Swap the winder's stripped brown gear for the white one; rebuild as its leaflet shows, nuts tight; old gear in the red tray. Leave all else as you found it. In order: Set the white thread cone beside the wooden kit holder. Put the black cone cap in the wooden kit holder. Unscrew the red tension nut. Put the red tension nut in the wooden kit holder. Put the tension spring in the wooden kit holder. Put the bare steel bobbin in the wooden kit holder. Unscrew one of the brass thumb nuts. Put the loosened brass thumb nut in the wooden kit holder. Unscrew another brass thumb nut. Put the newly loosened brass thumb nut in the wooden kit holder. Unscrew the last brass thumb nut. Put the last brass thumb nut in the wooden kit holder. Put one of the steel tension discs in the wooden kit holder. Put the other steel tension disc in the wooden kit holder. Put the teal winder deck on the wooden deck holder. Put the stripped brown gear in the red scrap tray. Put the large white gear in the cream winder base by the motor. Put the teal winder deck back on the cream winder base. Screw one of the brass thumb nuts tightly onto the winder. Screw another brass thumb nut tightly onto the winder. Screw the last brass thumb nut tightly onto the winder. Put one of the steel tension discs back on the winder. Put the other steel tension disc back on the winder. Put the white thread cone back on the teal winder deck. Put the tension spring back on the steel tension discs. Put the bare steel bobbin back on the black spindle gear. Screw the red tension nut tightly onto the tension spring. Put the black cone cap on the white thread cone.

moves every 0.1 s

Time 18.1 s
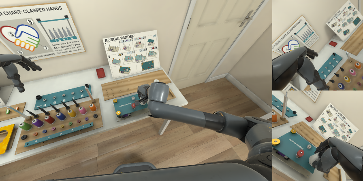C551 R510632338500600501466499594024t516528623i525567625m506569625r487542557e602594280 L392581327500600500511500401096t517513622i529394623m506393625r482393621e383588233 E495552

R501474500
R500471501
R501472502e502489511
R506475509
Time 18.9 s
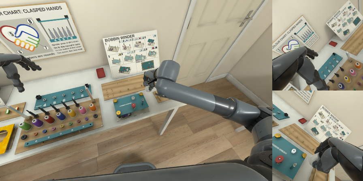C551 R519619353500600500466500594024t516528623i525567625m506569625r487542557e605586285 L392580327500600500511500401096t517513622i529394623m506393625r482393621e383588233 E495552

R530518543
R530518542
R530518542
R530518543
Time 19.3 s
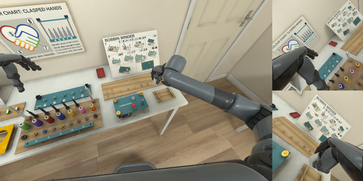C551 R532627372500600500466500594024t516528623i525567625m506569625r487542557e606584285 L392580327500600500511500401096t517513622i529394623m506393625r482393621e383588233 E495552

R530518543
R530519543t509546475r500501499
R529518543
R528518542
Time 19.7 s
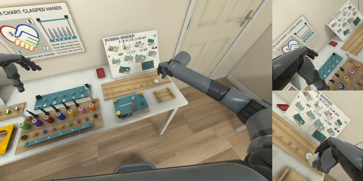C551 R545635392499600500466500594024t517528623i525567625m506569625r486543556e602584291 L392580327500600500511500401096t517513622i529394623m506393625r482393621e383588233 E495552

R527518539
R522521532
R516523524
R509524513e486502509
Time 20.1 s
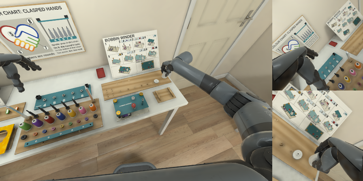C551 R554645405499600500466499594024t517527623i525567625m506569625r486543556e593584297 L392580327500600500511500401096t517513622i529394623m506393625r482393621e383588233 E495552

R503522505
R501518501
R500514500
R500507500
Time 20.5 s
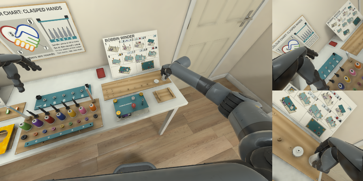C551 R554652406499600501466499594024t517527623i525567625m506569625r486543556e590585299 L392581327500600500511500401096t517513622i529394623m506393625r482393621e383588233 E495552

hold
hold
Rt505537484i498478492m500480491
Rt502513496i499492498m500493497
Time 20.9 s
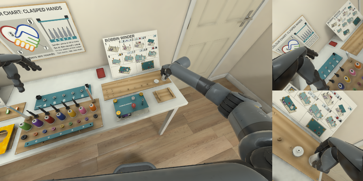C551 R554652406499600501466499594024t517527623i525567625m506569625r486543556e589586299 L392581327500600500511500401096t517513622i529394623m506393625r482393621e383588233 E495552

Rt500499500i500501500m500501500
Rt500499500i500501500
Rt500499500i500502500m500502500
Rt500499500i500502500m500502500
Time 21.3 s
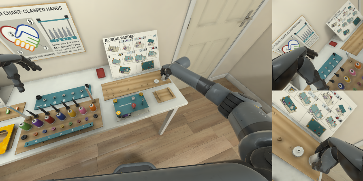C551 R554652405499600501466499594030t517524623i526570625m506571625r486543556e589586299 L392581327500600500511500401096t517513622i529394623m506393625r482393621e383588233 E495552

Rt500495500i501505500m500506500r500499502
Rt500491500i501509500m500510500r500499505
Rt500493500i501506500m500506500r500497506
Rt500497500i500501500m500501500r500498506
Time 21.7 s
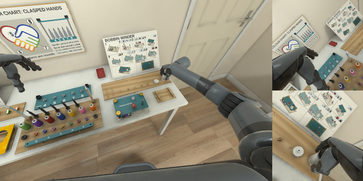C551 R554652405499600501466499594045t517517623i526578625m506579625r487540562e590586299 L392581327500600500511500401096t517513622i529394623m506393625r482393621e383588233 E495552

Rm500497500r500499505
R500494500r500500504
R500487500
R500484500
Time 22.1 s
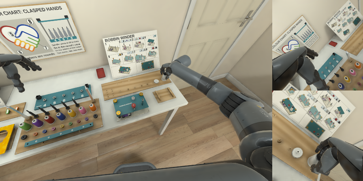C551 R554649405499600501466499594043t517517623i526576625m506576625r487540566e591585299 L392581327500600500511500401096t517513622i529394623m506393625r482393621e383588233 E495552

R501484499
R501484500
R500486500
R500491500
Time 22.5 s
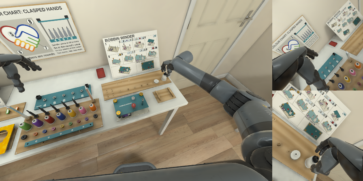C551 R554642405499600501466499594043t517517623i526576625m506576625r487540566e593583298 L392581327500600500511500401096t517513622i529394623m506393625r482393621e383588233 E495552

hold
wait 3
Rt500505500i499494500m500495500
hold
Ri499494500m500495500
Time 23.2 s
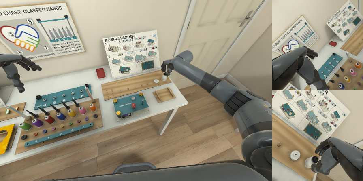C551 R554642405499600501466499594035t517520623i526571625m506572625r487540566e593583298 L392581327500600500511500401096t517513622i529394623m506393625r482393621e383588233 E495552

Rt500504500i499494500m500495500
Ri499494500m500495500
Rt500504500i499494500m500495500
Rt500504500i499493500m500495500
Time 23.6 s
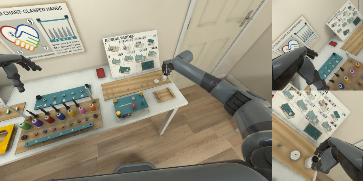C551 R554642405499600501466499594025t517524623i525564625m506567625r487540566e593583298 L392581327500600500511500401096t517513622i529394623m506393625r482393621e383588233 E495552

Rt500504500i499493500m500495500
Rt499504500i499493499m500495500
Rt499504500i499493499m500495500
Rt500505500i499494500m500495500
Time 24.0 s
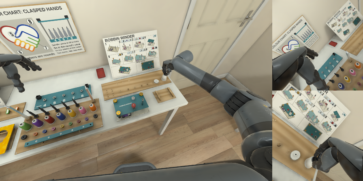C551 R554642405499600501466499594013t517529624i524556625m506560625r487540566e593583298 L392581327500600500511500401096t517513622i529394623m506393625r482393621e383588233 E495552

Rt500505500m500495500
Rt500505500i500497500m500494500
Rt500503500m500497500
Rt500504499i500497499m500498499
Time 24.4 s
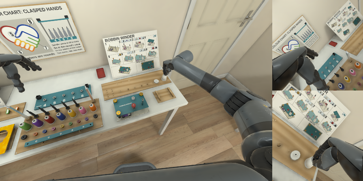C551 R554642405499600501466499594005t517532624i524552625m506556626r487540566e593583298 L392581327500600500511500401096t517513622i529394623m506393625r482393621e383588233 E495552

Rt501508497i500495498m500497497r500500497
hold
Rt501508498i500495499m500494498r500500497
Rt500506498i500497499m500495498r500500497
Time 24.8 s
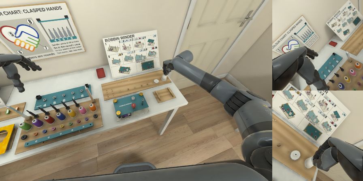C551 R554642405499600501466499594003t517534623i524550624m506557625r487540564e593583298 L392581327500600500511500401096t517513622i529394623m506393625r482393621e383588233 E495552

Rt500505499r500500497
Ri500498499m500496498r500500497
R499494500t500506499i500499500r500501498
R498483500
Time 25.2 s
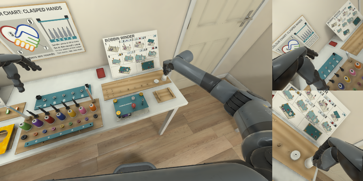C551 R554641405499600501466499594003t517533623i524549624m506556625r487540560e593582298 L392581327500600500511500401096t517513622i529394623m506393625r482393621e383588233 E495552

R488479498
R471485494
R459496491
R453504491
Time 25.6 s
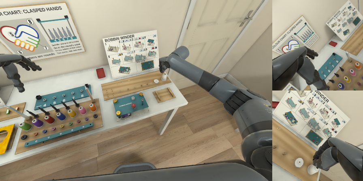C551 R543635403499600501466499594003t517533624i524549625m506556625r487541560e592582299 L392580327500600500511500401096t517513622i529394623m506393625r482393621e383588233 E495552

R451509491e482508507
R451510491
R452509490
R452509490
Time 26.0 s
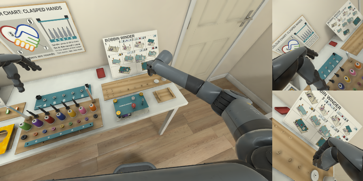C551 R521639398499600501466499594003t517533624i524549625m506556625r487541560e583586302 L392580327500600500511500401096t517513622i529394623m506393625r482393621e383588233 E495552

R452510490
R452510491
R453512491
R457516491
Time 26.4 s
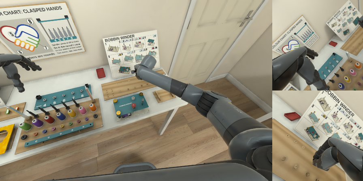C551 R500644394499600500466500594003t517533624i524549625m506556625r487541560e570590304 L392580327500600500511500401096t517513622i529394623m506393625r482393621e383588233 E495552

R468520493e475505502
R483523496
R494522499t500507498i500498499r500501499
R499517500
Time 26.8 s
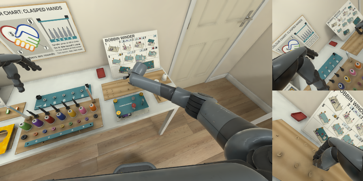C551 R491654392500600500466500594003t517533624i524549625m506556625r487541559e562593304 L392581327500600500511500401096t517513622i529394623m506393625r482393621e383588233 E495552

R500510500
Rt500506498
hold
hold
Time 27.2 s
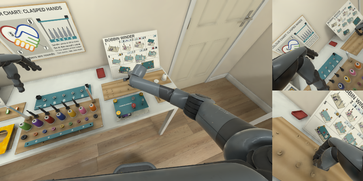C551 R491656392500600500466499594003t517533623i524549624m506556625r487542559e560594303 L392581327500600500511500401096t517513622i529394623m506393625r482393621e383588233 E495552

R501500500
hold
hold
Rt500503499i500499500m500498499
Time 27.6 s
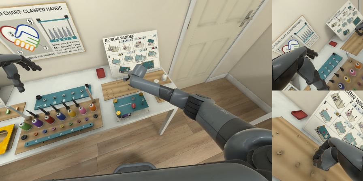C551 R491656392499600500466499594003t517533623i524549624m506556625r487542559e561594303 L392581327500600500511500401096t517513622i529394623m506393625r482393621e383588233 E495552

R500499500t501500500i500501500m500499500
Rt500499500m500501500
Rt500498500i500504501m500502500
Rt500498500i500505501m500503500
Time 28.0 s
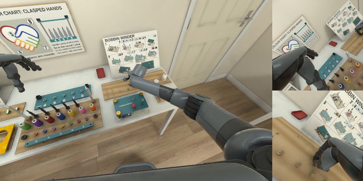C551 R491656392499600500466499594005t517531624i524548624m506558625r487542559e561594303 L392581327500600500511500401096t517513622i529394623m506393625r482393621e383588233 E495552

R500498500t500498500i501509502m500503500
R500490499t500493500i501515500m500508500r500499503
R500480498t500488500i502521501m500513500r500499505
R501472491t500491500i502517500r500499505
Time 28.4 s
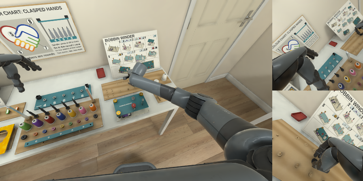C551 R491652392499600501466499594022t517525624i525561625m506566625r487541561e562593303 L392581327500600500511500401096t517513622i529394623m506393625r482393621e383588233 E495552

R502468482t500496500i501511499r500499505
R503474468t500501500e528501493
R503482456t500501500
R504487450r500500501
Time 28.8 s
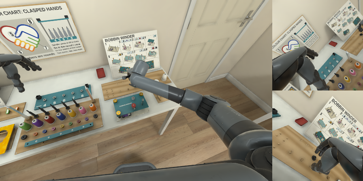C551 R492640379499600501466499594034t517521624i526572625m506572625r487540566e574594300 L392581327500600500511500401096t517513622i529394623m506393625r482393621e383588233 E495552

R504487450
R503487450
R503488450e520505484
R503488450
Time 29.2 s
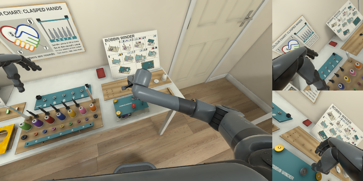C551 R494635357499600501466498594034t517521624i526572624m506572625r487540567e584598292 L392581327500600500511500401096t517513622i529394623m506393625r482393621e383588233 E495552

R504488451
R504493451
R503500455
R502511470
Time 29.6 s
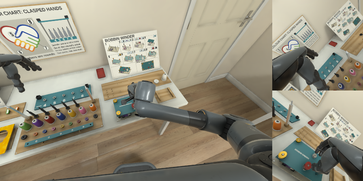C551 R496631338499600501466498594034t517521624i526572624m506572625r487540567e590601284 L392581327500600500511500401096t517513622i529394623m506393625r482393621e383588233 E495552

R500521486e504504491
R500521496e502502495
R500515499e501502497
R500508499e501502498
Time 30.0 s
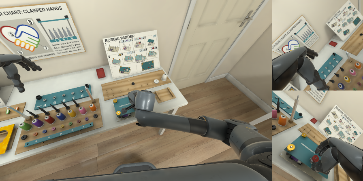C551 R497639332500600501466499594034t517521624i526572624m506572625r487540567e592602281 L392581327500600500511500401096t517513622i529394623m506393625r482393621e383588233 E495552

hold
R500500500
hold
hold
hold
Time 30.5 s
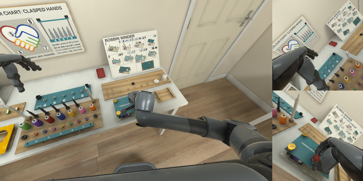C551 R497640332500600501466499594034t517521624i526572624m506572625r487540567e592603281 L392580327500600500511500401096t517513622i529394623m506393625r482393621e383588233 E495552

hold
Rt500505500i500496500m500494499
hold
Rt500505500i500496500m500494500
Rt500504500i500496500m500495500
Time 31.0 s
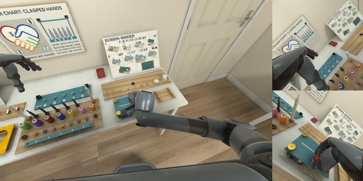C551 R497640332500600501466499594025t517526624i525568624m506567624r487540567e592603281 L392580327500600500511500401096t517513622i529394623m506393625r482393621e383588233 E495552

Rt500504500i500496500m500495500
Rt500504500i500495500m500500499
Rt500504500i500501500m500501500
Rt500507498i500496499m500495498
